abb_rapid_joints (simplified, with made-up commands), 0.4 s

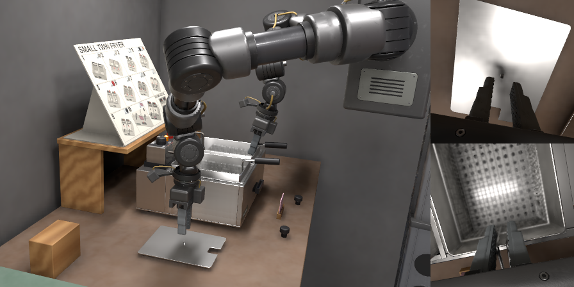R joints 87 14 -120 118 -65 -31 4, 435 -118 938, 25 3 -97, 13 -99 0, 15. L joints 80 37 -125 96 -50 -12 -24, 461 307 841, 0 0 -100, 15 -99 0, 23. Torso joints 869. Base. Camera 1 1235 1378, 37 -88 -29, -91 -40 6
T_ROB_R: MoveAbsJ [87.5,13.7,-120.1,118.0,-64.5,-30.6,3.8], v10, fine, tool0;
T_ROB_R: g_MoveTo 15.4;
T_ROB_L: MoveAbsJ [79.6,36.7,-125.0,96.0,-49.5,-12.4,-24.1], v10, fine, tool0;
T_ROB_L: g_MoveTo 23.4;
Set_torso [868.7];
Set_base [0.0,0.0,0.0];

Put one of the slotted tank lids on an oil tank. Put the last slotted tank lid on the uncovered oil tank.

T_ROB_R: MoveAbsJ [87.6,13.8,-120.0,118.2,-64.6,-30.6,4.0], v10, fine, tool0;
T_ROB_R: g_MoveTo 26.4;
Set_base [0.1,0.0,0.0];
